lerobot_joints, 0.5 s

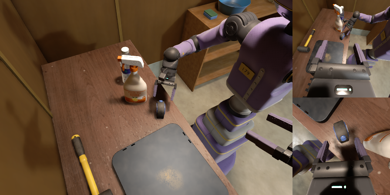R joints 11 43 -8 121 -120 75 -20, 362 -156 84, 41 47 -78, 75 -66 0, 68. L joints 65 60 -11 94 130 -90 138, 352 190 392, 17 -93 -34, -99 -14 -9, 68. Torso joints 314. Camera 640 230 720, -26 -52 -81, -90 44 1
{"right_j1.pos": 11.3, "right_j2.pos": 42.6, "right_j3.pos": -7.7, "right_j4.pos": 120.8, "right_j5.pos": -119.5, "right_j6.pos": 75.2, "right_j7.pos": -20.4, "right_grip.pos": 100, "left_j1.pos": 64.6, "left_j2.pos": 60.1, "left_j3.pos": -11.4, "left_j4.pos": 94.0, "left_j5.pos": 130.2, "left_j6.pos": -90.1, "left_j7.pos": 137.7, "left_grip.pos": 100, "t1.pos": 313.7}

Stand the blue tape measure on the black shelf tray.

{"right_j1.pos": 15.2, "right_j2.pos": 33.9, "right_j3.pos": -15.6, "right_j4.pos": 110.3, "right_j5.pos": -127.9, "right_j6.pos": 70.5, "right_j7.pos": -24.6, "right_grip.pos": 100, "left_j1.pos": 64.6, "left_j2.pos": 60.1, "left_j3.pos": -11.4, "left_j4.pos": 94.0, "left_j5.pos": 130.3, "left_j6.pos": -90.1, "left_j7.pos": 137.8, "left_grip.pos": 100, "t1.pos": 313.3}
